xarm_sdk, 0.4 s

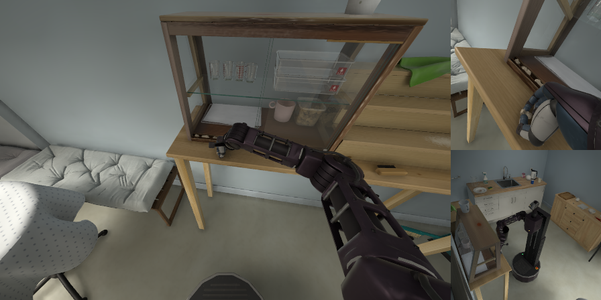R 568 26 998, -4 21 -98, 98 21 0, 0, tips 14 28 90, 16 44 92, 5 37 57, -8 34 51, -18 33 46. Base. Head 0 45. Camera 133 -2 1456, 71 0 -71, 0 -100 0
arm.set_servo_cartesian([567.6, 25.6, 997.8, 179.8, -12.4, 102.3])
arm.set_gripper_position(0)
arm.move_thumb(14.2, 28.3, 90.0)
arm.move_index(15.8, 43.8, 92.0)
arm.move_middle(5.3, 36.7, 57.4)
arm.move_ring(-8.0, 34.4, 51.2)
arm.move_little(-17.7, 33.4, 46.3)
base.move(0.0, 0.0, 0.0)
head.move(-0.1, 44.9)

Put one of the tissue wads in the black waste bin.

arm.set_servo_cartesian([561.5, 26.7, 1030.0, 178.8, -11.0, 103.9])
arm.set_gripper_position(1)
arm.move_thumb(14.6, 31.1, 89.0)
arm.move_index(16.5, 41.0, 89.7)
arm.move_middle(5.0, 36.6, 57.8)
arm.move_ring(-8.1, 34.5, 51.1)
arm.move_little(-17.0, 33.6, 46.9)
base.move(-0.1, -0.1, 0.0)
